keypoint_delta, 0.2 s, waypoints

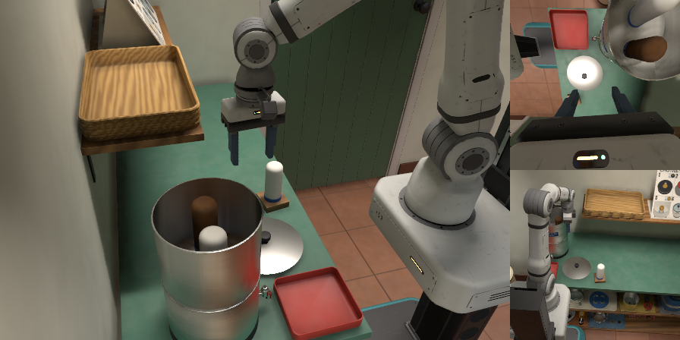R 5 465 682, 0 100 0, -93 0 -37, 63. Camera 797, 1 59 80, 100 -2 0

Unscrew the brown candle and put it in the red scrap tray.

R484477481504500484496500512
